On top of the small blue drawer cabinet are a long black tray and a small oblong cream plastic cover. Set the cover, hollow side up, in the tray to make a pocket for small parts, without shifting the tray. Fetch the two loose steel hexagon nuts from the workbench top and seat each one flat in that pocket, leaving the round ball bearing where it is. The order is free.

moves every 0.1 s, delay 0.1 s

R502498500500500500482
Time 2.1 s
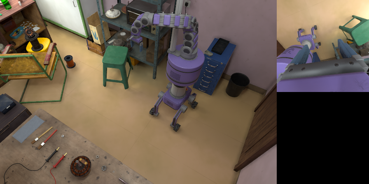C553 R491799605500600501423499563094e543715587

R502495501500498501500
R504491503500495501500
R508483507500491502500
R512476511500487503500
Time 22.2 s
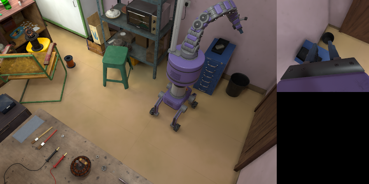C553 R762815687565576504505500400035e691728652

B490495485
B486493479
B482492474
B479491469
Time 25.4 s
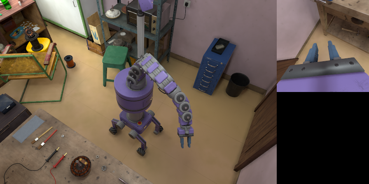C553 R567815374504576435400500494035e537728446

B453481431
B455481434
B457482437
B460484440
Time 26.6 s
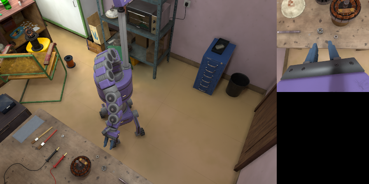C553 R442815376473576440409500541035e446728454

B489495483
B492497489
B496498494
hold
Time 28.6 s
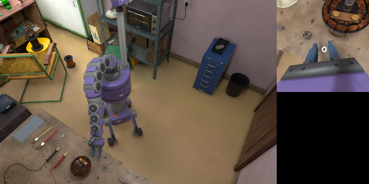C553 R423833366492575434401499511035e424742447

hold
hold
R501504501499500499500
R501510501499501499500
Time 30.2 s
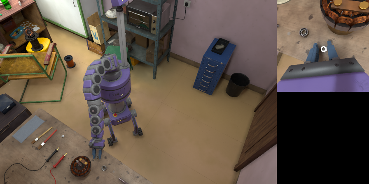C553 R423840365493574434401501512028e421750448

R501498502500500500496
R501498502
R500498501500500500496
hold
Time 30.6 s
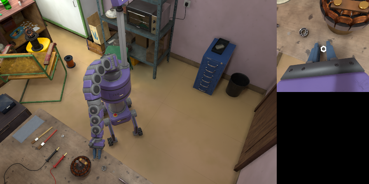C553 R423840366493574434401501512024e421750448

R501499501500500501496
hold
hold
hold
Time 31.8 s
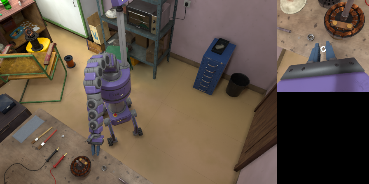C553 R423824366493574433401500511021e426735450

R505493504
hold
hold
hold
R501498501 B501500501
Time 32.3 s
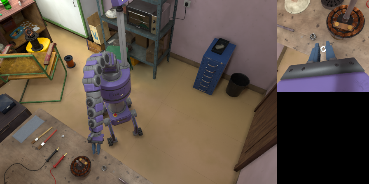C553 R425821367495575434400500507021e424733452

B503502505
B507505510
B511507516
B515510521
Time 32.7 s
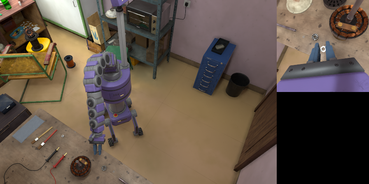C553 R429821366497575433400501506021e427733450

B518512526
B522514532
B526516537
B529519542
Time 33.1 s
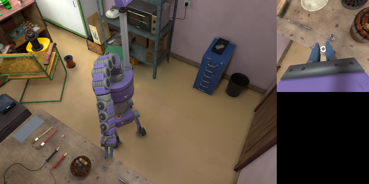C553 R451821361502575433400500498021e443733445

B532521547
B535524551
B537526555
B540528559
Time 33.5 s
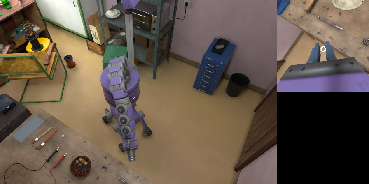C553 R485821356510575434401500486021e472733438

B543529564
B545531567
B547533570
B549535573
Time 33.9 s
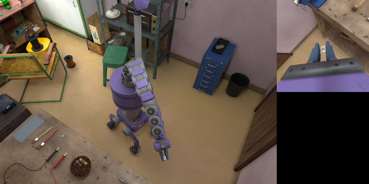C553 R547821358523575438406500466021e512733435

B551536576
B553537579
B554539581
B555540582
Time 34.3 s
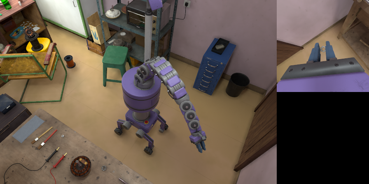C553 R612821375537575445416500445021e560732442

B556540584
B556540585
B557541585
B557541585
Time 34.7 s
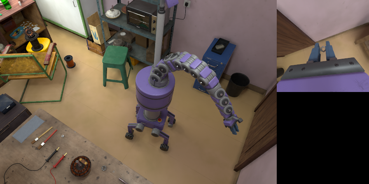C553 R669821405548575454431500428021e610732462

B557541586
B557541586
B556541585
B555541584
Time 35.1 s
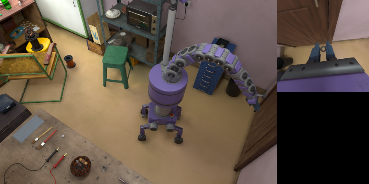C553 R732821462559575470455500411021e654732495

B555540582
B554538580
B552537578
B551536576
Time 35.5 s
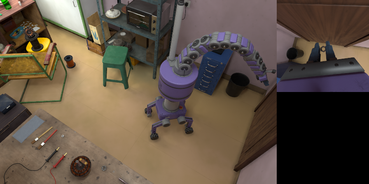C553 R767821516564575484475500403021e686733536

B549535574
B547533571
B545531567
B543530563
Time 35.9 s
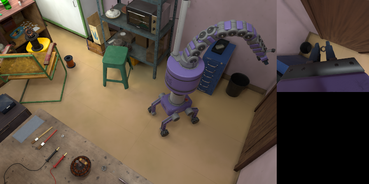C553 R791821586567575500501500400021e706733579

B540528559
B537526555
B535523551
B532521547
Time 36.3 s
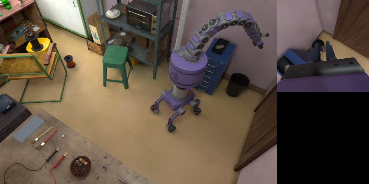C553 R797821639565575513519500402021e715733617

B528519542
B525517537
B522514532
B518512527
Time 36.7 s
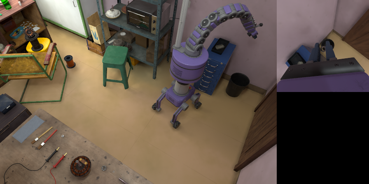C553 R795821677563575521531500405021e717733644

B515509521
B511507516
B507504511
B503502505
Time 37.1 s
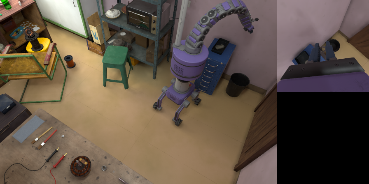C553 R792821695562575525537500407021e717733658

hold
hold
hold
hold
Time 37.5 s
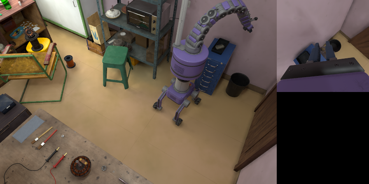C553 R792821699561575526539500408021e717733660

hold
R496503502500497500500
R493509505500493500500
R489516509501489500500e506513494
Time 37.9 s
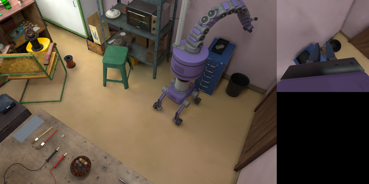C553 R791822699561575527540500408021e717733660

R485521511501486500500
R482525512501484500500
R481527514501483500500
R481528514500482500500
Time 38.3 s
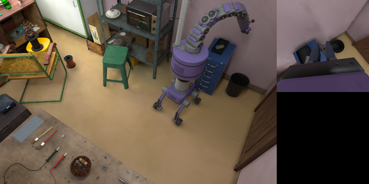C553 R787831704555575538557500418021e720741655

R481528514500481500500
R481528514501481500500
R481527512501482500500
R481528512501482500500
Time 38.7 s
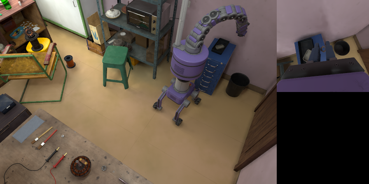C553 R779844710542575551577500437021e724750655

R481527513501482500500
R481527512501482500500
R481528512501482500500
R482527512501482500500e511529508
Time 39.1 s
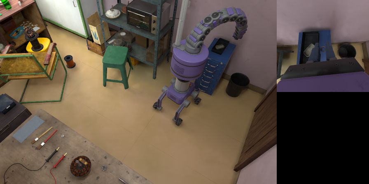C553 R772856716527575561591500459021e729760658

R481527512500482500500
R481528511500482500500
R481527512501482500500
R480528511501482500500
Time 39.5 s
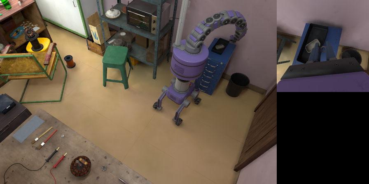C553 R765869721509575566599500486021e733771662

R481527511501482499500
R483525510501484500500
R485522509501486500500
R487517507500489500500
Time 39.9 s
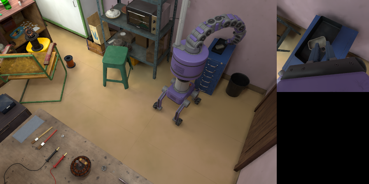C553 R757881726492575566599500512021e736784668

R490511505500493500500
R495504502500496499500
hold
R499499501500500500500
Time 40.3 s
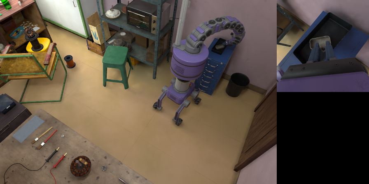C553 R753887728484575565597500525021e737790670

hold
hold
R498501506
R496506512
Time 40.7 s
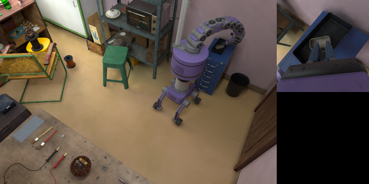C553 R753887728484575565597500525021e737791671

R495511517
R495513518
R497514514
R498514508
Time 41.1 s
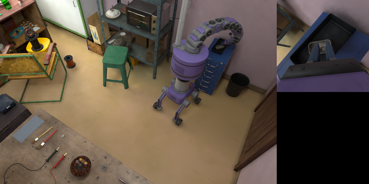C553 R752891734483575564597500525021e735796676

R499514503
R499512501
R499510500
R499508500
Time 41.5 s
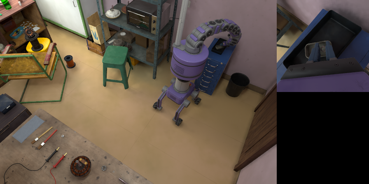C553 R752899737483574565597500525021e735803678

R499507500
R498505499
R498503499
hold
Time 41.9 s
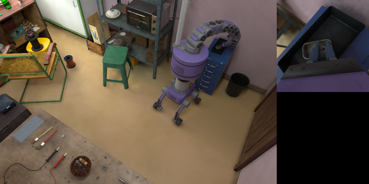C553 R752902737483574565597500525021e735806678

R499500500
R499499500500500500510
R499499500500500500506
hold
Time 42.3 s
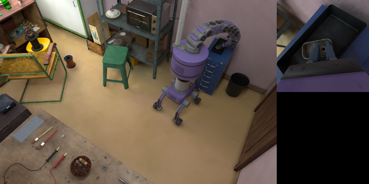C553 R751903737483574565597500525026e735807678

hold
hold
hold
R499490500
R499479500500500500508
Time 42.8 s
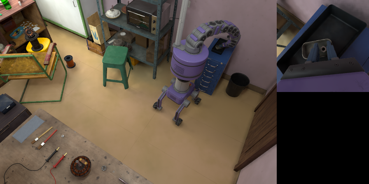C553 R751903737483574565597500525027e735807678

R500467498
R503459496500502500500
R509454490500508500500
R513455483500514500500
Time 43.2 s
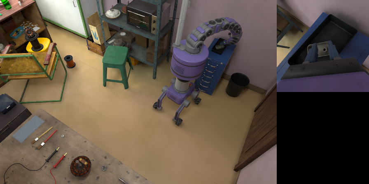C553 R752891736485574565597500523035e735795677

R516455479500516500500
R517456478499517501500
R518457477499517501500
R518457477499517500500
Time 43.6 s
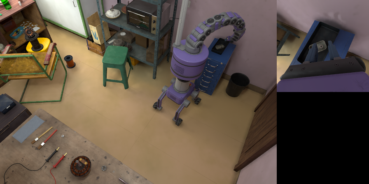C553 R759872728501574567600500499035e733775668

R518456477499517500500
R517456477499517501500e489463479
R518457476499517501500
R518455478499517500500
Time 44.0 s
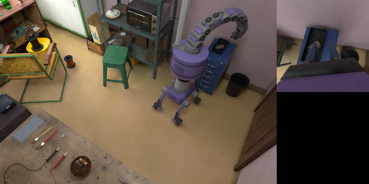C553 R767854717517575564596500474035e729758658

R518456476499518500500
R517456476500517500500
R517458474499517500500
R518457475499517500500
